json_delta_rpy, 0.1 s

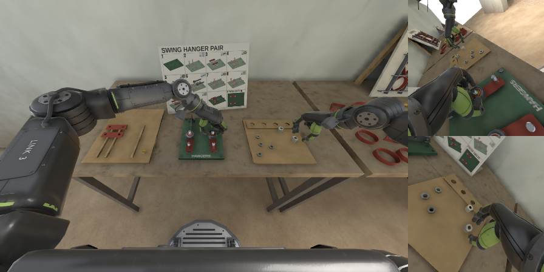R 456 -392 44, 0 -1 -100, 97 25 0, 32, tips 15 24 124, 24 70 125, 7 71 125, -10 40 66, -21 39 60. L 473 -41 28, -7 -10 -99, 9 99 -10, 17, tips 17 -24 107, 17 -67 108, 7 -44 69, -10 -41 60, -21 -39 55. Base. Head 0 50. Camera 99 -2 462, 64 0 -77, 0 -100 0

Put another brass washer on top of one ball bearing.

{"left": {"position": {"x": 0.0, "y": 0.0, "z": 6.6}, "grip": 0.20, "middle": {"middle_x": 0.0, "middle_y": 0.6, "middle_z": 1.3}, "ring": {"ring_x": 0.0, "ring_y": 1.0, "ring_z": 1.4}, "little": {"little_x": -0.2, "little_y": 0.2, "little_z": 1.1}}}
